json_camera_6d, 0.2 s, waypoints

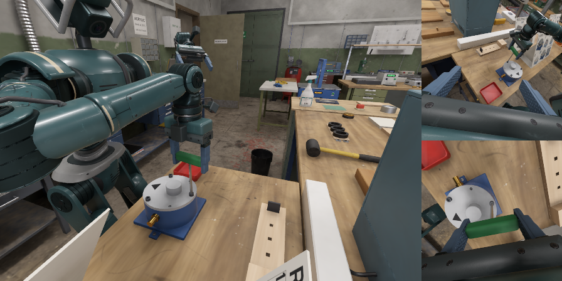R -53 58 507, 0 92 39, 85 20 -48, 79. L -55 -295 787, 33 78 -53, -90 10 -42, 110. Base. Camera 443, 0 -91 -40
{"right": {"position": [-0.053, 0.058, 0.507], "rotation": [0.519, -0.338, 0.785, 0.855, 0.201, -0.479], "gripper": 0.079}, "left": {"position": [-0.055, -0.295, 0.787], "rotation": [0.275, -0.612, -0.741, -0.903, 0.100, -0.418], "gripper": 0.110}, "base": [0.000, 0.000, 0.000]}

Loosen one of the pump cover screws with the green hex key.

{"right": {"position": [-0.053, 0.059, 0.508], "rotation": [0.066, -0.397, 0.915, 0.998, 0.026, -0.061], "gripper": 0.070}, "left": {"position": [-0.055, -0.295, 0.787], "rotation": [0.275, -0.612, -0.741, -0.903, 0.100, -0.418], "gripper": 0.110}, "base": [0.000, 0.000, 0.000]}
